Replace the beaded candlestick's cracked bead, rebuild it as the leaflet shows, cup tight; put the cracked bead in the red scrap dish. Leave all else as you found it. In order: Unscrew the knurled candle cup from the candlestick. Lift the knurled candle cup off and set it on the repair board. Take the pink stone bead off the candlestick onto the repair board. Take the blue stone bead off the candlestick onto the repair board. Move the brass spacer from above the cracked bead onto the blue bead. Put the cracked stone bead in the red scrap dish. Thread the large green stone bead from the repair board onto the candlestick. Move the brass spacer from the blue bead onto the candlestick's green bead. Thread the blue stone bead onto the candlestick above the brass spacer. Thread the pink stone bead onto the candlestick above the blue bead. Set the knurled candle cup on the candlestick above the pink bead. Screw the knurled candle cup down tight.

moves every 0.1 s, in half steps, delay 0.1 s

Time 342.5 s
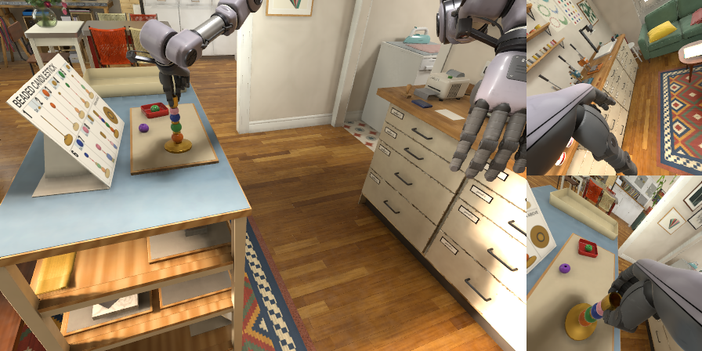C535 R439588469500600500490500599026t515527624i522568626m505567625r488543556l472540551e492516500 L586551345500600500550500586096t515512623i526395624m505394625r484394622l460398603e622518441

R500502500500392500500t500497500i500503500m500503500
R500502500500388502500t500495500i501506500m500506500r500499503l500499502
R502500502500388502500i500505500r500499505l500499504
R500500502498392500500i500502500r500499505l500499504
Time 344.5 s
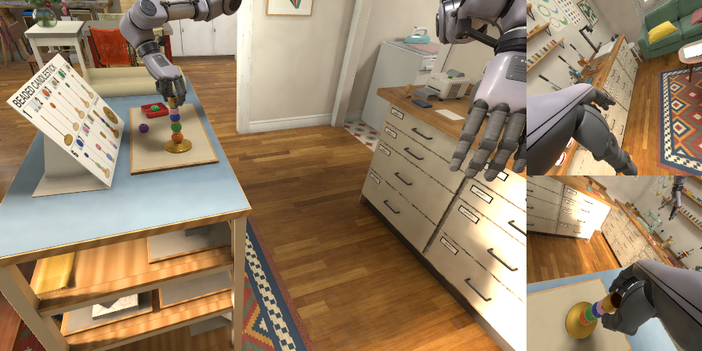C535 R439589470498600499593501464037t515521624i523573626m505573625r489540566l473538559e473519526 L586551345500600500550500586096t515512623i526395624m505394625r484394622l460398603e622518441

R502496498504390497500
R502496498504392497500
R502496500504410497500
R502496500504434499500
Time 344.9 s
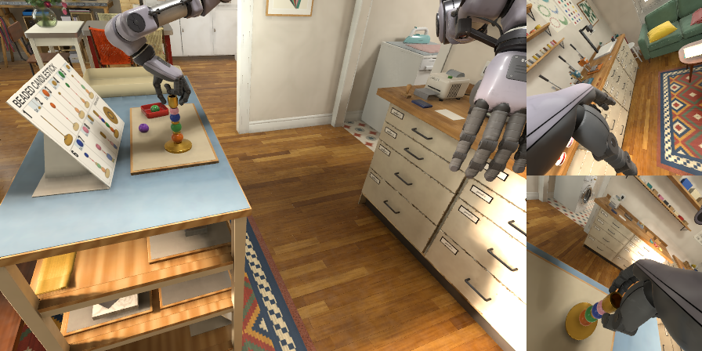C535 R439589469500600499592500538037t515521624i523573626m505573625r489540566l473538559e473508502 L586551345500600500550500586096t515512623i526395624m505394625r484394622l460398603e622518441

R502498500502464502500
R502498500
hold
R498500500502500500500
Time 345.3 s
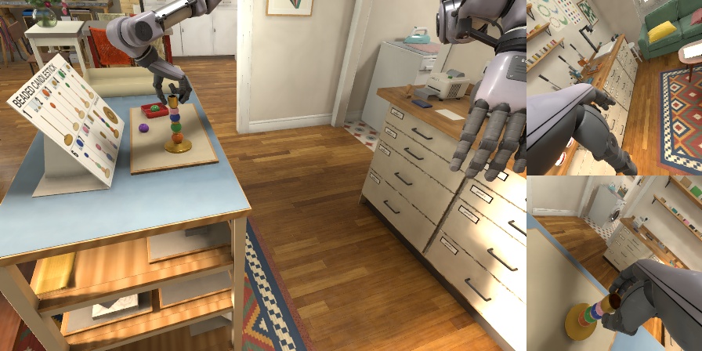C535 R439588469500600500585500553037t515521624i523573626m505573625r489540566l473538559e475507499 L586551345500600500550500586096t515512623i526395624m505394625r484394622l460398603e622518441

R500500500
hold
hold
Ri500497500m500498500
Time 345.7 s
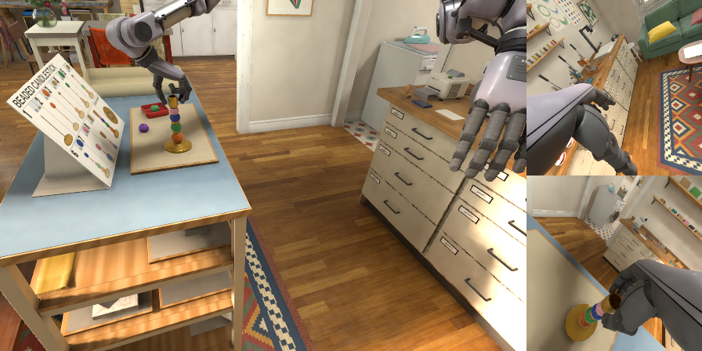C535 R439588469500600500585500553037t515521624i523573626m505573625r489540566l473538559e475506499 L586551345500600500550500586096t515512623i526395624m505394625r484394622l460398603e622518441

Rt500504501i499494500m500495500
hold
Rt500504500i499494500m500495500
Rt500505500m500495500
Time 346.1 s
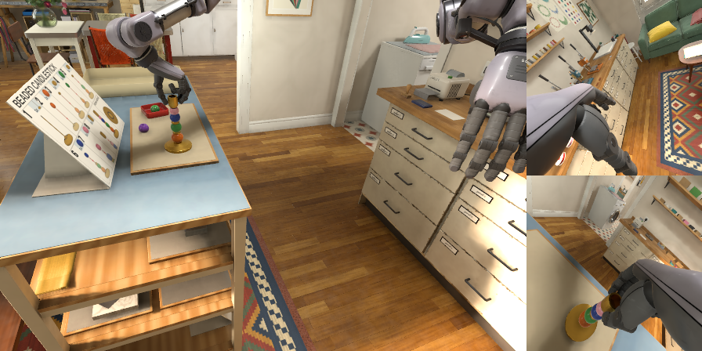C535 R439588469500600500585500553028t515525625i522567626m505568625r489540566l473538559e475506498 L586551345500600500550500586096t515512623i526395624m505394625r484394622l460398603e622518441

Rt500504499i500497499m500499499
Rt501509498i500496499m500498499r500500498l500500499
Rt501511497i500495498m500497498r500500497l500500497
R500500500500504500500m500497499
R500502500500526500500t501511497i499493498m500496499r500500497
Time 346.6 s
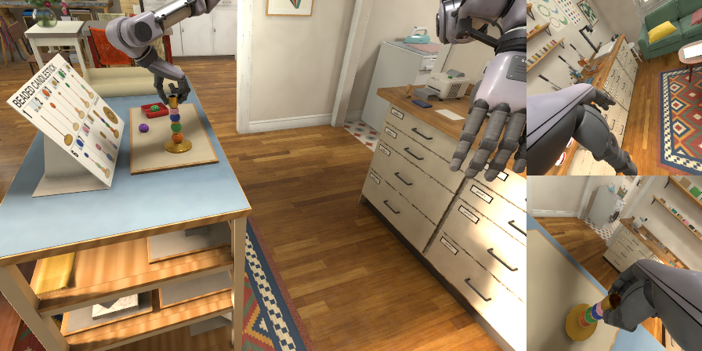C535 R439588469500600500585500553023t515527624i522566625m505565624r489540564l473538557e475506499 L586551345500600500550500586096t515512623i526395624m505394625r484394622l460398603e622518441

R500504500500550500500t501511497r500500497l500500498
R500504502500578500500i499492498l500500498
R500502502498600500500t502512497m500495499r500500497l500500498
R500502502498608500500t502514496i499490497m500494498l500501498
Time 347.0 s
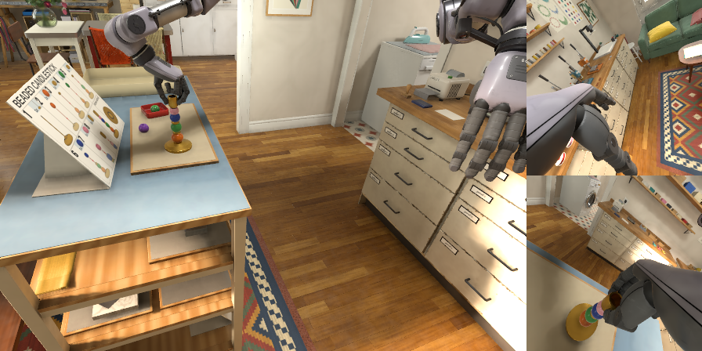C535 R439589469499600501600501509023t515528624i522566625m505565624r489540561l473538555e473514513 L586551345500600500550500586096t515512623i526395624m505394625r484394622l460398603e622517441

R500502502498608500500t502516496r500501497l500501498
R500502502498610500500l500501498
R500502502498610500500r500501498l500501498
R502502502498612500500t503516496r500501498
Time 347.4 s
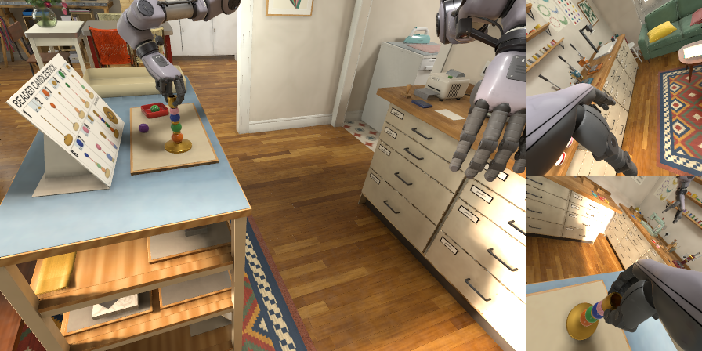C535 R439589469499600502581502442022t514528624i522565625m505565624r488541558l473539553e475521533 L586551345500600500550500586096t515512623i526395624m505394625r484394622l460398603e622517441

R502504502496612501500
R502504502496610503500
R502502502498610502500
R502504502498608502500
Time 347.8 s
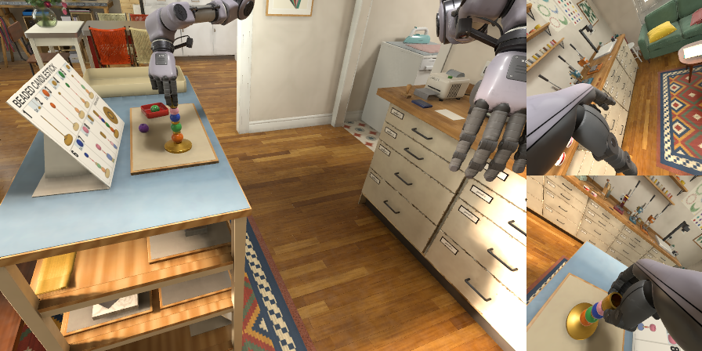C535 R439589469500600501511501401022t514528624i522566625m505565624r488542556l472540551e487528553 L586551345500600500550500586096t515512623i526395624m505394625r484394622l460398603e622517441

R502504502498608502500
R502502502500612502500
R502504500502610502500
R502504500503612504500
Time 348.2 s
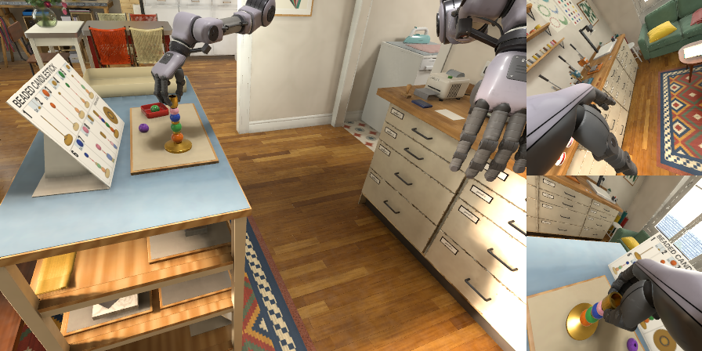C535 R440589469501600500427501432022t515529624i522566625m505565624r488542556l472540551e510533547 L586551345500600500550500586096t515512623i526395624m505394625r484394622l460398603e622518441

R502502500503612504500
R502504500502610502500
R502504500502610502500
R502502500502610502500
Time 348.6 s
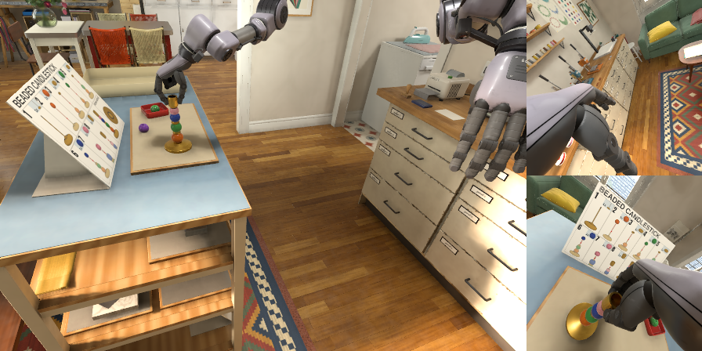C535 R440589469501600499400501508022t515528624i522566625m505565624r488542556l472540551e514531530 L586551345500600500550500586096t515512623i526395624m505394625r484394622l460398603e622518441

R502502500502612502500
R502504500502610500500
R502504500502608500500
R500502500504610499500
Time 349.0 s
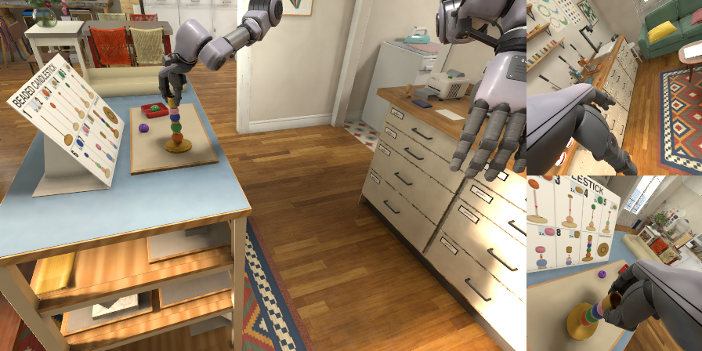C535 R439589469500600499431501573022t515528624i522566625m505565624r488542556l472540551e507527515 L586551345500600500550500586096t515512623i526395624m505394625r484394622l460398603e622518441

R500502500502606498500
R502502500502588498500
R502502502502566498500
R502502502502534498500
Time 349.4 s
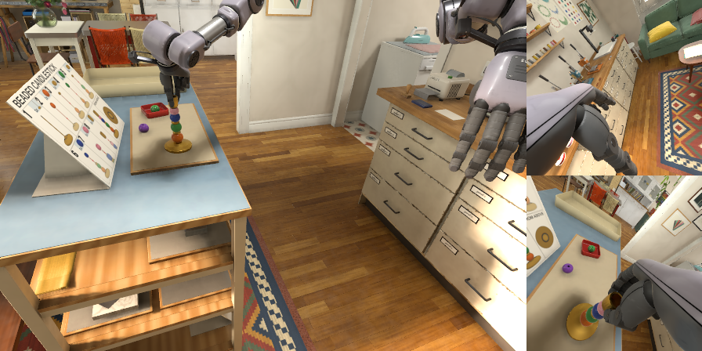C535 R439589469499600500501500600022t514528624i522566625m505565624r488542556l472540551e492516500 L586551345500600500550500586096t515512623i526395624m505394625r484394622l460398603e622518441

R502502502500512498500
hold
hold
R502500500t503512497i499492498m500495498r500501500
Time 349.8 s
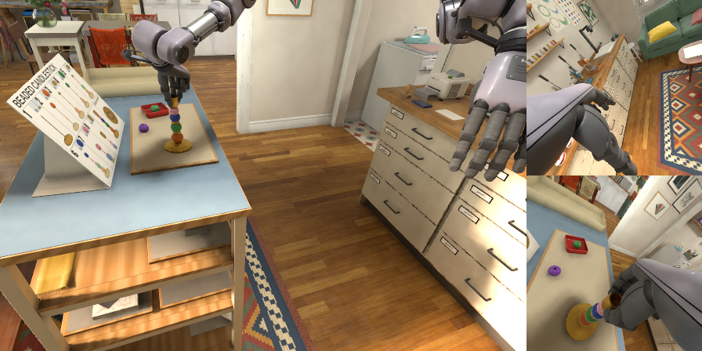C535 R439589469500600500517500599022t515528624i522566625m505565624r488542556l472540551e488513498 L586551345500600500550500586096t515512623i526395624m505394625r484394622l460398603e622518441

R502500500502496500500t501504499i500497499m500498499
R502500500502476500500t499500500i500501500m500501500r500499500
R500498502500450500500t499500500r500499500
R500500502500422500500t499499500m500501500
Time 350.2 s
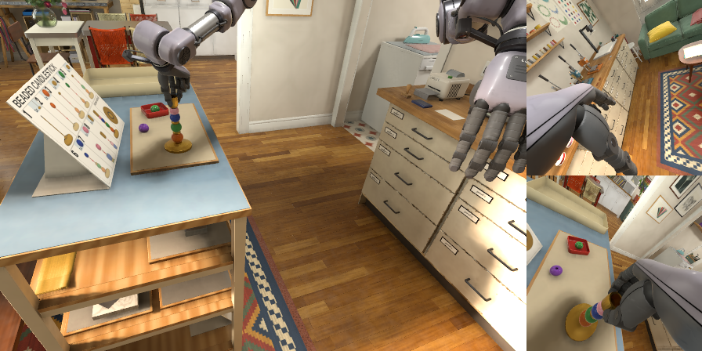C535 R439589469500600501509499600024t515527624i522567625m505565624r488542556l472540551e490514498 L586551345500600500550500586096t515512623i526395624m505394625r484394622l460398603e622518441

R502502500500400500500i500501500m500501500
R502502500500390500500t500498500i500503500m500503500
R502500502500388500500t500495500i501506500m500506500r500499503l500499502
R500498500498390502500r500499505l500499504
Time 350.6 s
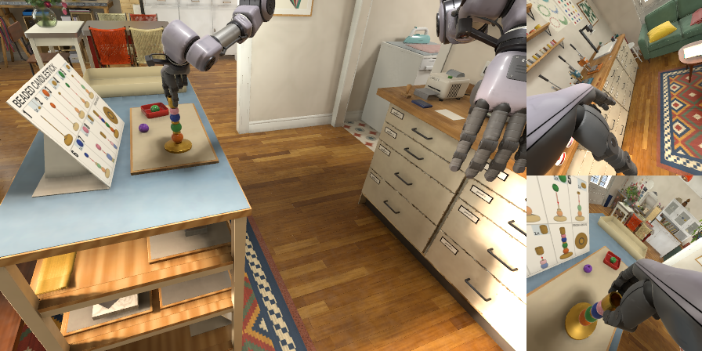C535 R440589469501600500435500576029t515525624i522569625m505568625r488542556l472540551e507527515 L586551345500600500550500586096t515512623i526395624m505394625r484394622l460398603e622518441

R500500500498390502500i500503500m500503501r500499508l501498505
R500500502498388502500r500499506l500499505
R498498502498390500500i500499500r500500505l500499504
R498498502498390500500l500500503
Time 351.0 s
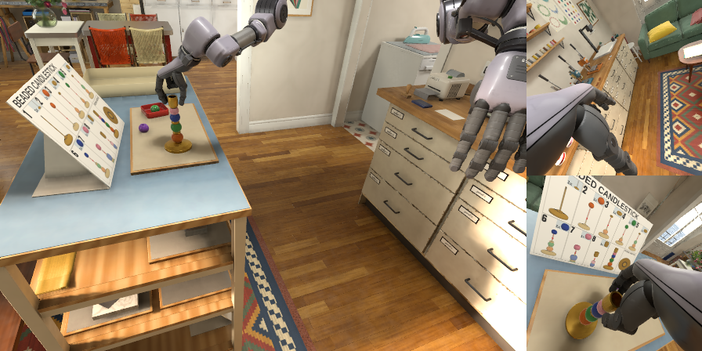C535 R440589469501600501400501504037t515521624i523573625m505572625r489540564l473538557e514532535 L586551345500600500550500586096t515512623i526395624m505394625r484394622l460398603e622517441

R498498500498388500500
R500498500498390500500r500500501
R498498500498390500500
R498498500498388500500
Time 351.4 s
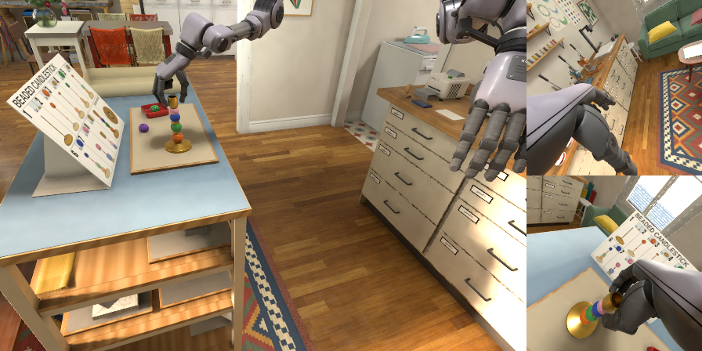C535 R440589470500600502430501429036t515521624i523573625m505572625r489540566l473538559e506532550 L586551345500600500550500586096t515512623i526395624m505394625r484394622l460398603e622517441

R498496498498388498500
R498496498497390496500
R498496498497388496500
R498496498497390496500
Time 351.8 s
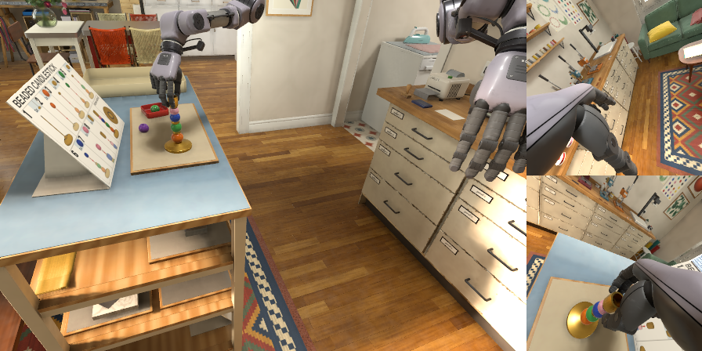C535 R440589470499600502505502400036t515521624i523573625m505572625r489540566l473538559e486528552 L586551345500600500550500586096t515512623i526395624m505394625r484394622l460398603e622518441

R498496498498390498500
R498496498500388498500
R498498498502388498500
R497496496501390496500
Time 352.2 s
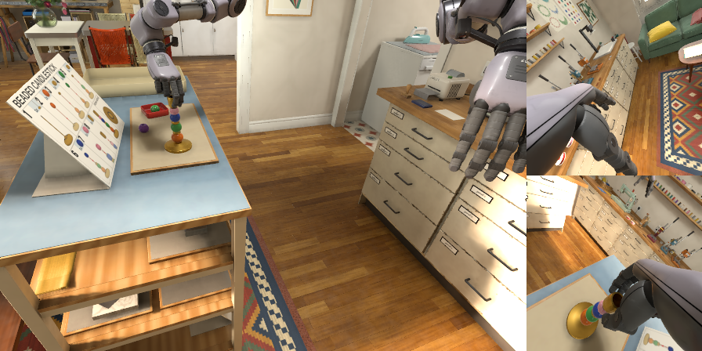C535 R439589470498600500578501437036t515521624i523573625m505572625r489540566l473538559e475521533 L586551345500600500550500586096t515512623i526395624m505394625r484394622l460398603e622518441

R500496498502390498500
R502496498502388498500
R502498498502390500500
R501496496502412500500
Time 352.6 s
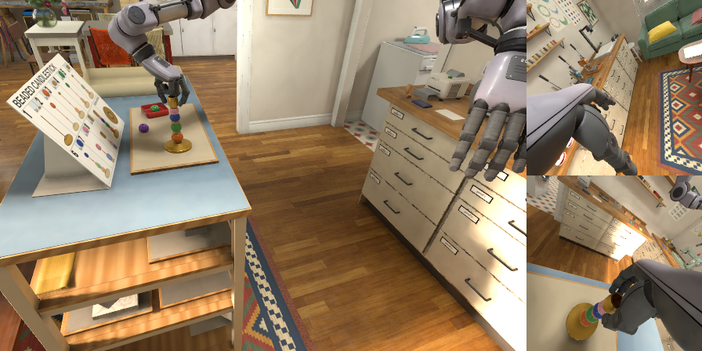C535 R439589470500600499600500504036t515521624i523573625m505572625r489540566l473538559e473514512 L586551345500600500550500586096t515512623i526395624m505394625r484394622l460398603e622518441

R502496500502434500500
R500496500502462500500
hold
R500500500502498502500
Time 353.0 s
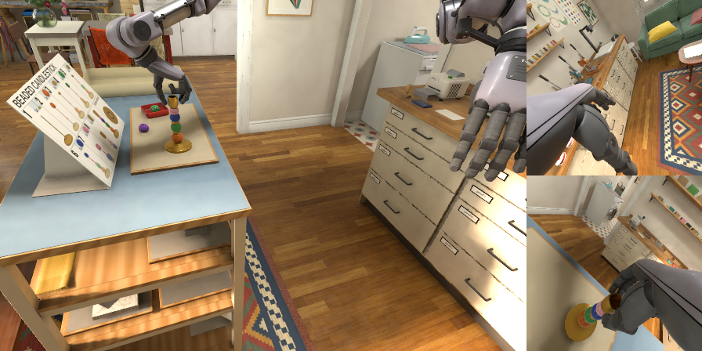C535 R440589469501600499586500552036t515521624i523573625m505572625r489540566l473538559e475507499 L586551345500600500550500586096t515512623i526395624m505394625r484394622l460398603e622518441

R500500500
hold
hold
Rt500502500i500499500m500498500
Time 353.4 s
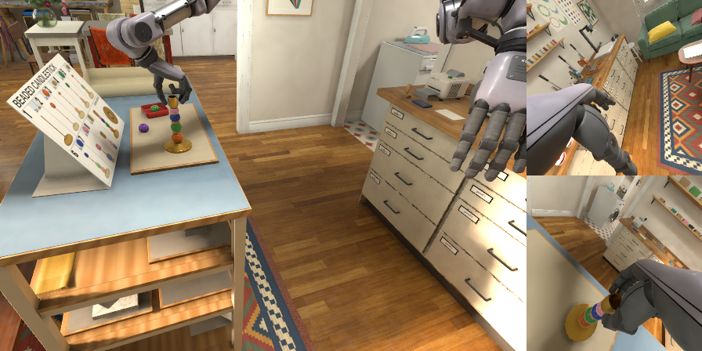C535 R439588469500600500585500552036t515521624i523573625m505572625r489540566l473538559e475506498 L586551345500600500550500586096t515512623i526395624m505394625r484394622l460398603e622518441

Rt500505500i500496500m500495500
Ri500496500m500495500
Rt500505500i500496500m500494500
Rt500505500i500496500
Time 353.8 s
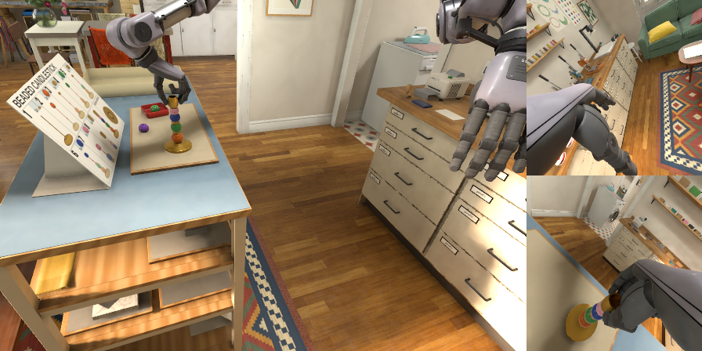C535 R439588469500600500585500552028t515525625i522569625m505567626r489540566l473538559e475506498 L586551345500600500550500586096t515512623i526395624m505394625r484394622l460398603e622518441

Rt500499500i500496500m500497500
Rt501504499i500499500m500498499
Rt501511497i500497499m500495498r500500497l500500498
Rt502518495i500495498m500493497
Ri500494498m500493497r500500497l500500497
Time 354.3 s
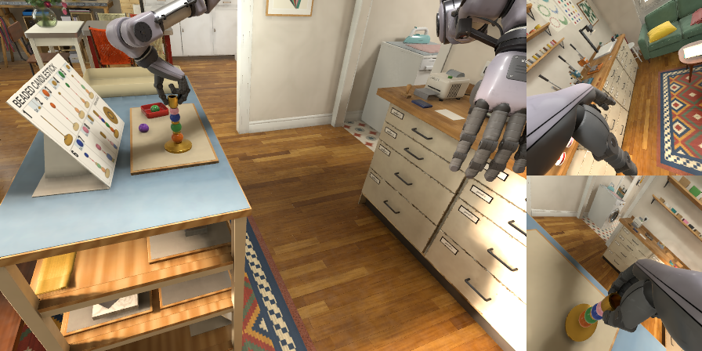C535 R439588469500600500585500552024t515527624i522566625m505565625r489540565l473538558e475506498 L586551345500600500550500586096t515512623i526395624m505394625r484394622l460398603e622518441

R500500500500504500500t501518495i499493498m500492497r500500497
R500502500500524500500r500500497l500500498
R500504502500550500500l500500498
R502504502498578500500r500500497l500500498
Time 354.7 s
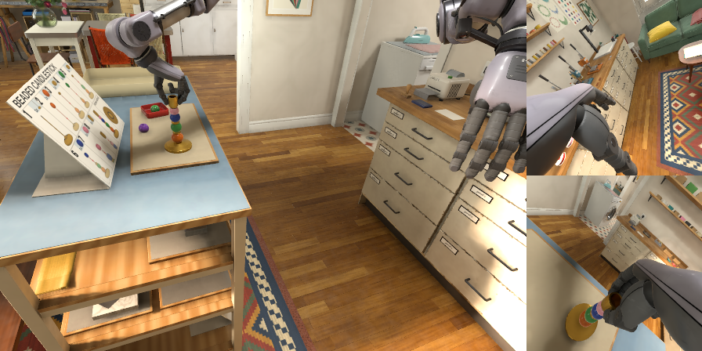C535 R439589469500600501591500541022t514528624i522566625m505565625r489540561l473538556e473508502 L586551345500600500550500586096t515512623i526395624m505394625r484394622l460398603e622518441

R502504502498600500500t503516496l500500498
R500504502498608500500
R500504502498610498500r500501498l500501498
R502504502498610498500
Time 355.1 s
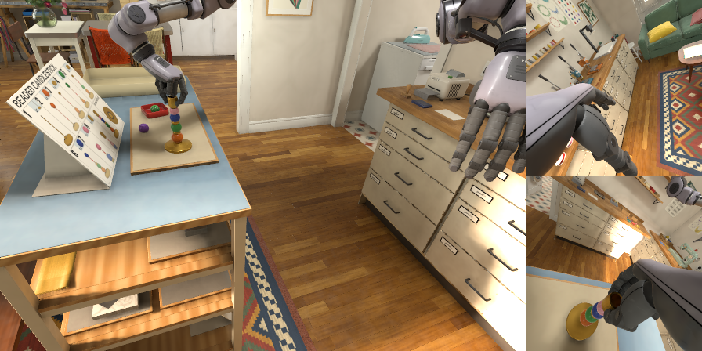C535 R439589469499600501595501469022t514528624i522566625m505565625r489540558l473538554e473519527 L586551345500600500550500586096t515512623i526395624m505394625r484394622l460398603e622517441

R502504502498610500500
R502504502498612500500r500501499l500501499
R502504502498610500500
R502504502498612500500
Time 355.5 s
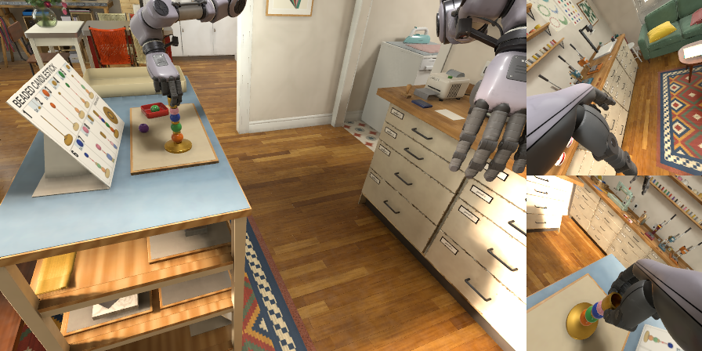C535 R439589469500600502542501409022t514528624i522566625m505565625r488542557l473539552e482526550 L586551345500600500550500586096t515512623i526395624m505394625r484394622l460398603e622517441

R502504502498610500500
R502504502498610502500
R502504502498612502500
R502504500500610502500
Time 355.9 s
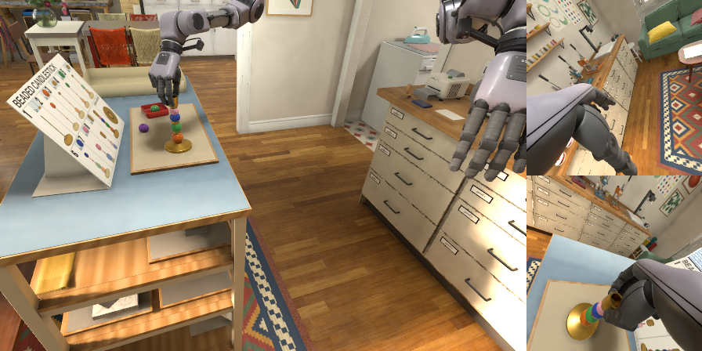C535 R439589469501600500460501408022t514528624i522566625m505565625r488542556l472539552e501531553 L586551345500600500550500586096t515512623i526395624m505394625r484394622l460398603e622518441

R502504500503610504500
R502504500503612504500
R502504500502608502500
R502504500502612502500
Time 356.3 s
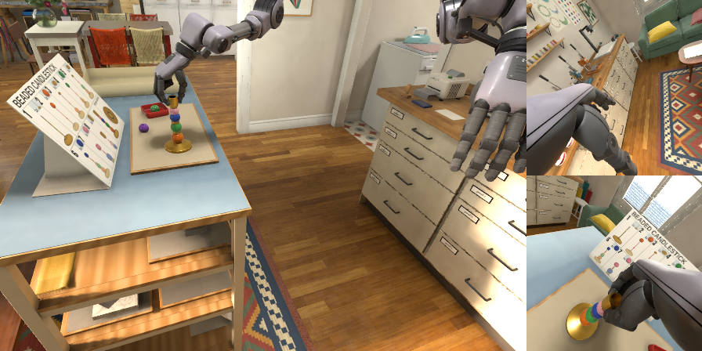C535 R440589469501600500406501467022t515528624i522566625m505564625r488542556l472539552e514533539 L586551345500600500550500586096t515512623i526395624m505394625r484394622l460398603e622518441

R502504500502612502500
R502504500502610502500
R502504500502610502500
R502504500502610500500
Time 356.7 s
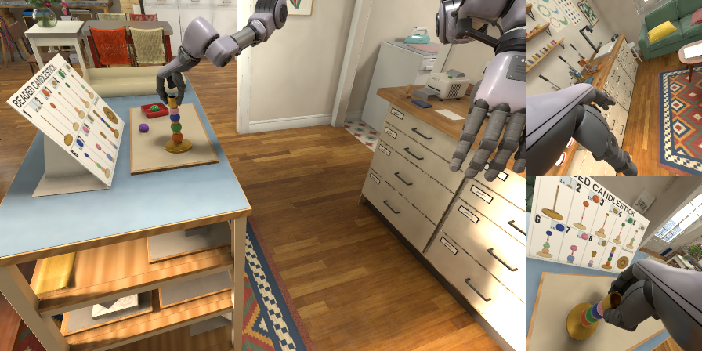C535 R439589469500600499412501548022t515528624i522566625m505564625r488542556l472539552e510529520 L586551345500600500550500586096t515512623i526395624m505394625r484394622l460398603e622518441

R502504500502610498500
R500504500504610497500
R500504500504606497500
R502502500502588500500
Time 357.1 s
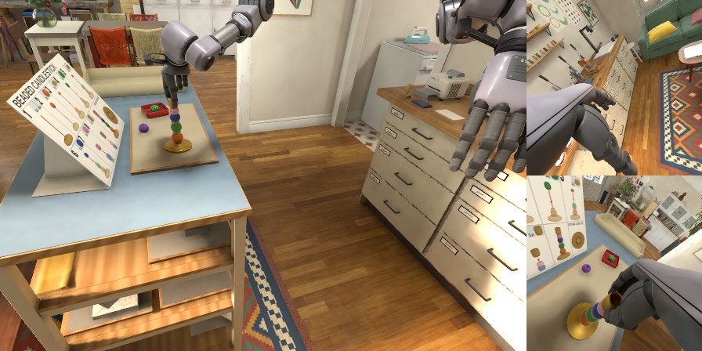C535 R439589469500600499475500597022t514528624i522566625m505565625r488542556l472539552e495519502 L586551345500600500550500586096t515512623i526395624m505394625r484394622l460398603e622518441

R502502502502566500500
R502502502500536498500
R502502502500512498500
hold
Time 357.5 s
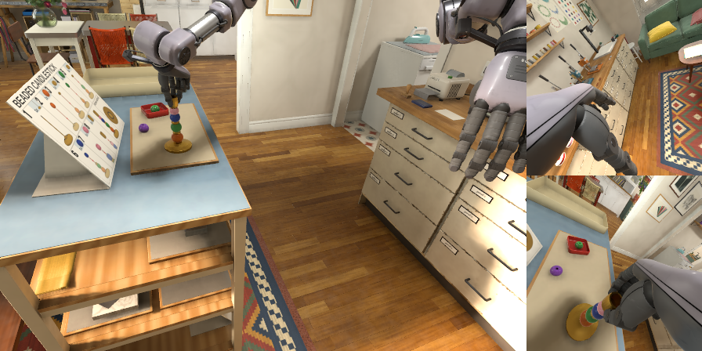C535 R439589469499600500516500599022t514528624i522566625m505565625r488542556l472539552e489514498 L586551345500600500550500586096t515512623i526395624m505394625r484394622l460398603e622518441

hold
Rt502512497i500495499m500494498r500501500l500501499
R502500500500496498500t501504499i500498499m500498499l500501500
R502500500500476500500t500499500i500501500m500501500r500499500l500499500
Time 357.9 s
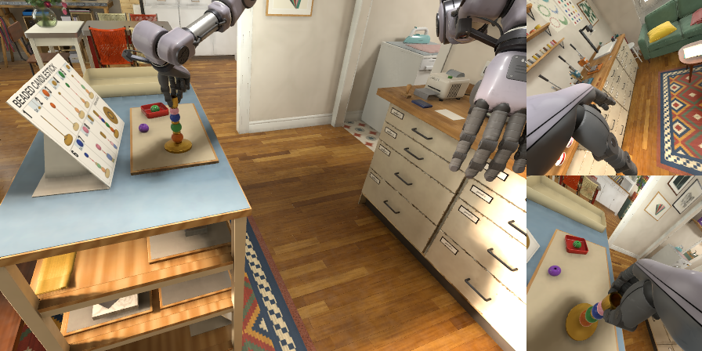C535 R439589469500600500515500599023t515528624i522566625m505565625r488543556l472540551e489514498 L586551345500600500550500586096t515512623i526395624m505394625r484394622l460398603e622518441

R502500500500450500500r500499500l500499501
R500500500500422500500t499499500i500501500m500501500
R500500500500400500500m500501500
R502500500500392502500t500497500i500503500m500503500
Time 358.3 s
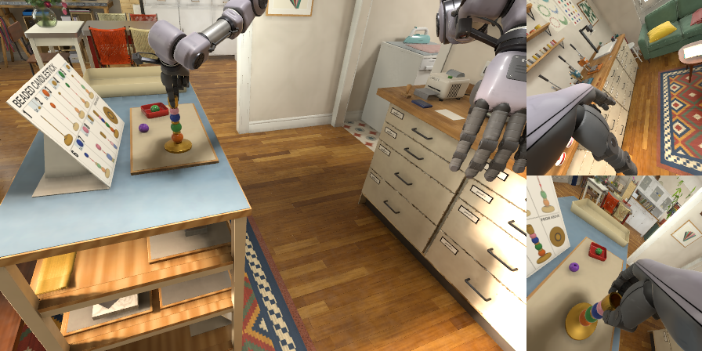C535 R440589469501600500472500596026t515526624i522568625m505566625r488542556l472539552e496519503 L586551345500600500550500586096t515512623i526395624m505394625r484394622l460398603e622518441

R502500500500388502500t500494500i501506500m500506500r500499503l500499502
R500500502500388502500t500495500m500506500r500499505l500499504
R500500502498390500500m500504500r500499505l500499505
R500500502498388500500i500500501r500499506l500499505
